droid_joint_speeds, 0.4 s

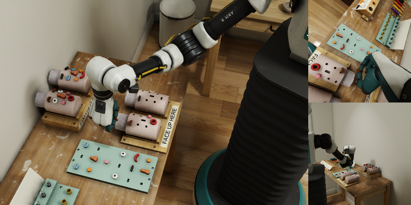R joints 29 31 77 34 -99 -22, 457 -440 117, -46 -10 -88, 84 28 -46, 0, tips 17 36 105, 19 55 108, 6 45 65, -10 41 58, -22 41 52. Torso joints 446. Base. Camera 948 95 1107, -50 -38 -78, -61 79 1

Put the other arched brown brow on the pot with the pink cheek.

[-0.25, 0.22, 0.29, 0.52, 0.12, -0.46, 1.00, 0.004, 0.002, 0.003, 0.000, 0.000, 0.000, 0.000, 0.000, 0.000, 0.000, 0.003, -0.003, 0.000, 0.000, 0.000, 0.000, 0.000, 0.000, 0.000]
